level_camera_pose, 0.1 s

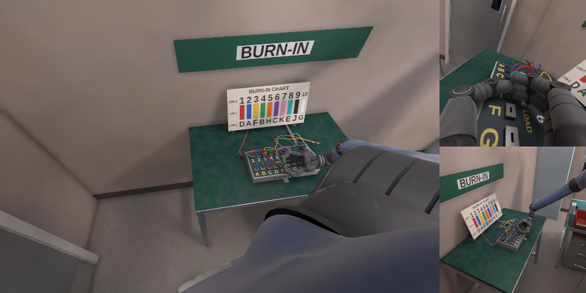R 324 875 602, -99 13 -2, -7 -34 94, 0, tips 0 -13 158, 15 6 160, -15 9 160. Base. Head -35 50. Camera 954, 0 77 64, 100 0 0
R581719401401513498493466594000t500500500i500500500m500500500 B500500500 E500500

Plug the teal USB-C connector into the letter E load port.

R581719401401515496491466594000t500506497i500495497m500494497 E501500
